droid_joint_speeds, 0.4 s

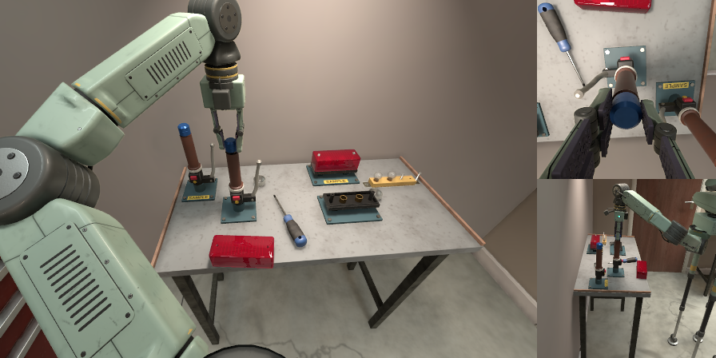R joints -41 112 68 87 68 111 -40, 716 -58 1067, 0 0 -100, 25 97 0, 30. Torso joints 606. Base. Camera 238 -22 1344, 74 -20 -65, -27 -96 0

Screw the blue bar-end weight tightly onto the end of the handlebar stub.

[-0.01, 0.01, 0.02, 0.00, -0.02, -0.02, 2.10, 0.78, 0.001, 0.000, 0.000, 0.000]
